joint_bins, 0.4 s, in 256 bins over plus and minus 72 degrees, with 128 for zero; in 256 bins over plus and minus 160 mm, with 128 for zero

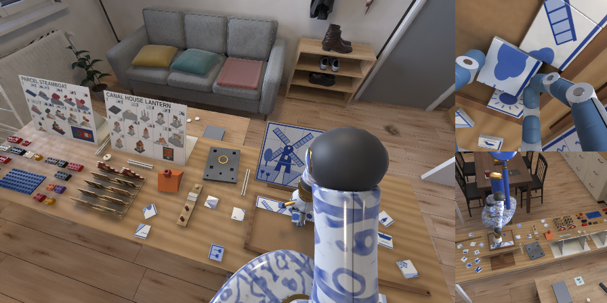R joints -55 40 -24 125 22 18 -14, 384 173 33, 8 -12 -99, 87 49 1, 33, tips 0 -59 148, 6 4 146, -6 4 146. Torso joints 534. Base. Head 45 54. Camera -8 203 789, 42 42 -81, 71 -71 0

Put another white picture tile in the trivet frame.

150 125 144 128 133 126 114 30 128 128 128 128 128 128 128 128 128 128 128 128 128 128 128
